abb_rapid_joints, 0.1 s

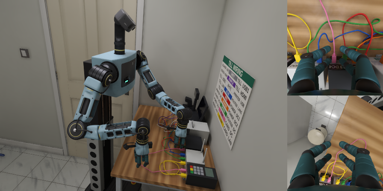R joints -13 33 -4 123 32 -103 -103, 336 -292 103, 0 0 -100, -57 82 0, 19, tips 19 -17 131, 19 17 131, -19 18 131, -19 -17 131. L joints 38 -11 -41 56 18 -92 -37, 485 -27 73, -2 0 -100, -23 97 0, 20, tips 19 18 131, 19 -18 131, -19 -18 131, -19 19 131. Torso joints 871. Base. Camera 564 -946 798, -31 86 -41, 93 36 6
T_ROB_R: MoveAbsJ [-13.2,33.3,-3.9,123.4,31.9,-102.8,-103.5], vmax, fine, tool0;
T_ROB_R: g_MoveTo 18.5;
T_ROB_R: Set_thumb [18.6,-17.4,131.0];
T_ROB_R: Set_index [18.6,17.4,130.8];
T_ROB_R: Set_middle [-18.6,17.6,130.9];
T_ROB_R: Set_ring [-18.6,-17.4,131.0];
T_ROB_L: MoveAbsJ [37.6,-10.9,-41.5,56.5,17.7,-92.5,-36.7], vmax, fine, tool0;
T_ROB_L: g_MoveTo 20.2;
T_ROB_L: Set_thumb [18.9,18.4,131.1];
T_ROB_L: Set_index [18.6,-18.0,130.9];
T_ROB_L: Set_middle [-18.6,-17.8,131.2];
T_ROB_L: Set_ring [-18.6,18.6,131.5];
Set_torso [871.3];
Set_base [0.0,0.0,0.0];

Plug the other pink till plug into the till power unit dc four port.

T_ROB_R: g_MoveTo 19.2;
T_ROB_R: Set_thumb [18.6,-16.9,130.8];
T_ROB_R: Set_index [18.6,17.3,130.8];
T_ROB_R: Set_middle [-18.6,17.4,130.9];
T_ROB_R: Set_ring [-18.6,-17.7,130.9];
T_ROB_L: MoveAbsJ [25.5,-4.2,-44.4,83.2,15.1,-104.2,-29.1], vmax, fine, tool0;
T_ROB_L: g_MoveTo 18.8;
T_ROB_L: Set_thumb [18.9,17.5,130.8];
T_ROB_L: Set_index [18.6,-17.5,131.4];
T_ROB_L: Set_middle [-18.6,-16.8,131.2];
T_ROB_L: Set_ring [-18.6,18.4,131.1];
